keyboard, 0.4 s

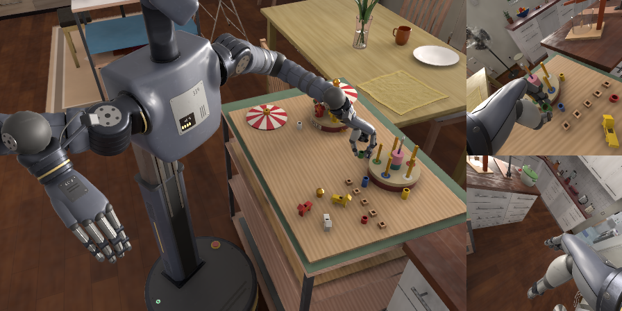R -271 574 440, 0 100 0, 76 0 -65, 96, tips 15 -12 123, 21 106 124, 4 106 125, -13 107 122, -28 104 102. L 395 897 987, 0 97 -25, -100 0 0, 13, tips 15 -31 124, 23 -58 125, 6 -59 125, -10 -41 57, -21 -40 53. Base. Camera 1903, -4 67 74, 100 5 0

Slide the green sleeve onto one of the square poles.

L> d62 r28 w35 q14 x13 ring -1 -1 -1 little 0 -1 -2
